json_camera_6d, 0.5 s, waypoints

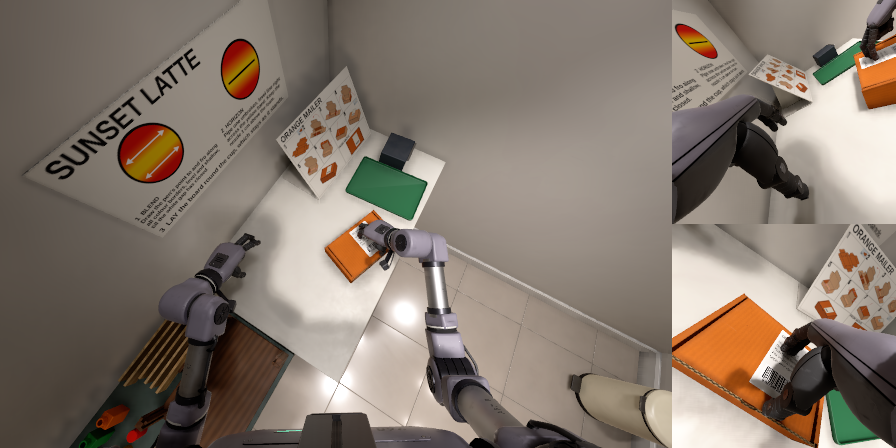R 125 70 807, 6 41 91, -66 -67 34, 80, tips 14 2 124, 25 94 125, 5 98 124, -11 40 66, -27 38 60. L -265 103 703, 8 12 99, -31 95 -9, 90, tips 15 6 124, 25 -99 125, 5 -99 125, -11 -40 66, -27 -38 60. Base. Camera 866, 0 -36 -93
{"right": {"position": [0.125, 0.070, 0.807], "rotation": [-0.746, 0.623, -0.236, -0.664, -0.665, 0.341], "gripper": 0.080, "thumb": [0.014, 0.002, 0.124], "index": [0.025, 0.094, 0.125], "middle": [0.005, 0.098, 0.124], "ring": [-0.011, 0.040, 0.066], "little": [-0.027, 0.038, 0.060]}, "left": {"position": [-0.265, 0.103, 0.703], "rotation": [0.946, 0.302, -0.117, -0.313, 0.946, -0.088], "gripper": 0.090, "thumb": [0.015, 0.006, 0.124], "index": [0.025, -0.099, 0.125], "middle": [0.005, -0.099, 0.125], "ring": [-0.011, -0.040, 0.066], "little": [-0.027, -0.038, 0.060]}, "base": [0.000, 0.000, 0.000]}

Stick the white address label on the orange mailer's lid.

{"right": {"position": [0.118, 0.059, 0.793], "rotation": [-0.746, 0.620, -0.243, -0.665, -0.669, 0.331], "gripper": 0.077, "thumb": [0.015, 0.002, 0.124], "index": [0.025, 0.092, 0.125], "middle": [0.005, 0.095, 0.126], "ring": [-0.011, 0.040, 0.067], "little": [-0.027, 0.038, 0.060]}, "left": {"position": [-0.265, 0.103, 0.703], "rotation": [0.946, 0.302, -0.117, -0.313, 0.946, -0.088], "gripper": 0.089, "thumb": [0.015, 0.006, 0.124], "index": [0.025, -0.099, 0.125], "middle": [0.005, -0.099, 0.125], "ring": [-0.011, -0.040, 0.066], "little": [-0.027, -0.037, 0.059]}, "base": [0.000, 0.000, 0.000]}
